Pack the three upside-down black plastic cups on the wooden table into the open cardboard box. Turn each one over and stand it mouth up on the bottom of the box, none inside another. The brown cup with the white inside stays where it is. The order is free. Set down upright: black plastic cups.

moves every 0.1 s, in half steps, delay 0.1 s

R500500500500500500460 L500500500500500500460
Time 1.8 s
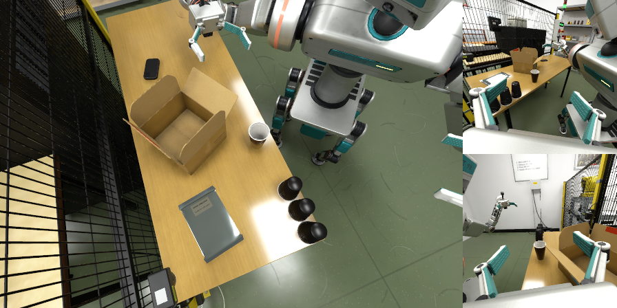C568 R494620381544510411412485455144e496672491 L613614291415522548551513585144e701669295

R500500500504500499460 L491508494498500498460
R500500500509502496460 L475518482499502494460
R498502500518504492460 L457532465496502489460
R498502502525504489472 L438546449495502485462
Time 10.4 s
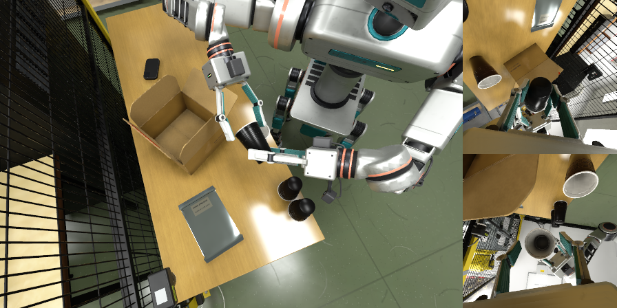C568 R508624317533555423579529554094e451617438 L516626302414541530450426455052e627662300

R504508491e498504491
hold
hold
hold
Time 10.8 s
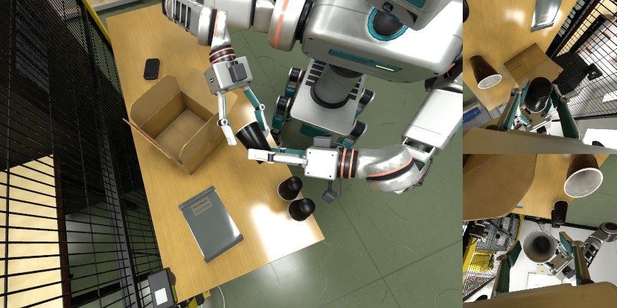C568 R508625316532555423579529554094e450617437 L516626302414541530450426455052e627662300

R500498500500500500474
R500498500
hold
hold
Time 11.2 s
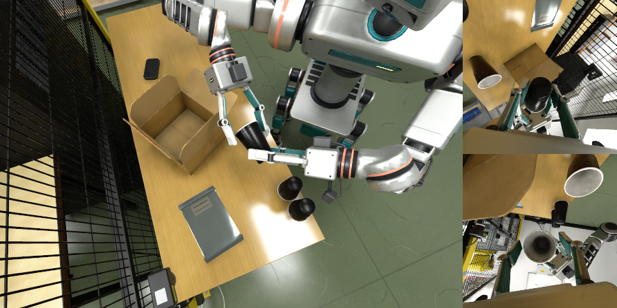C568 R508625316532555423579529554071e450617437 L516626302414541530450426455052e627662300

hold
hold
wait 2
L500500500500500500524
hold
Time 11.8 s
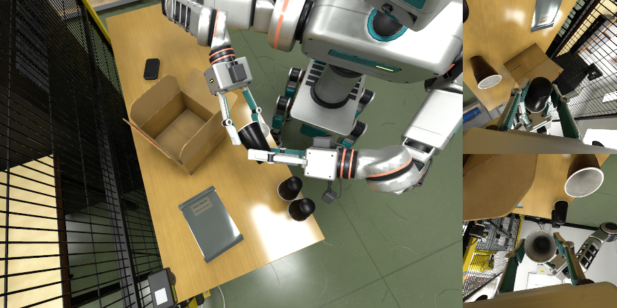C568 R508625316532555423579529554068e450617437 L516626302414541530450426455052e627662300

hold
hold
hold
hold
R494498509 L509496496498502502500
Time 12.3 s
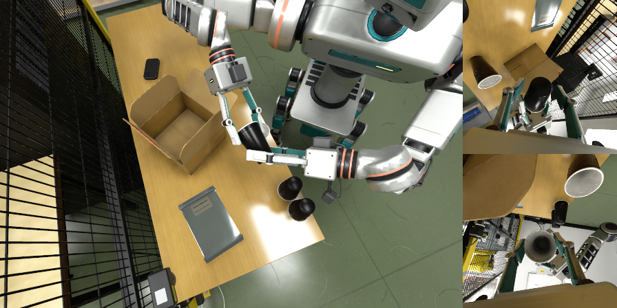C568 R508625316532555423579529554068e450617437 L516626302414541530450426455076e627662300

R484492525500500502500 L523492491493504503500
R467482544498496508500 L529490488487510505500
R453466555498492516500 L525494489477518509500
R440454558499486524500 L514500491471524512500
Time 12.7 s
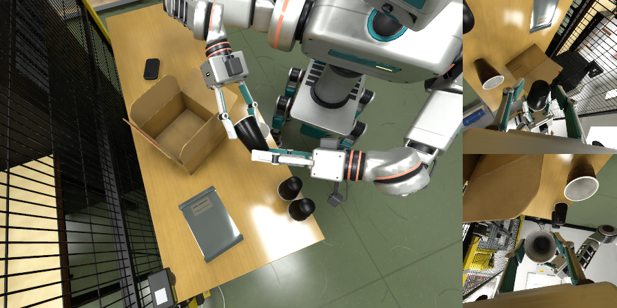C568 R504623321532555423578532555068e451618441 L520625301414541531450423461076e629662298

R436446557499482531500 L508508492468528513500
R437446553498480534500 L506508491466528515500
R437446549498480536500 L506510491466528515500
R436450545498482536500 L509510490466528515500
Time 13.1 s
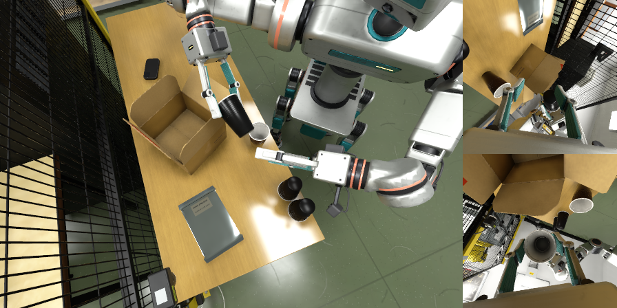C568 R492613332528560426562548562068e453617450 L522626299416540537453412489076e633659295

R437454541500482537500 L509512488466528515500
R440460538502482537500 L511510486466528515500
R441464534504480538500 L514512485466526515500
R442472528504480538500 L517512481466526515500
